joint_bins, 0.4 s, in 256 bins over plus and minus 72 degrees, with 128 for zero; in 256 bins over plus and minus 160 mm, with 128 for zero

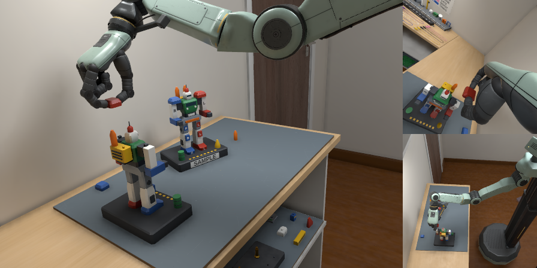R joints -15 60 52 36 -96 -62, 750 308 287, 1 2 -100, 7 100 2, 13, tips 23 34 129, 24 77 131, 8 53 76, -13 51 67. Torso joints 691. Base. Camera 137 724 476, 61 -71 -36, -78 -62 -8

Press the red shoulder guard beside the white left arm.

128 127 128 128 129 128 0 129 128 128 128 128 128 128 128 128 127 129 128 101 128 128 128
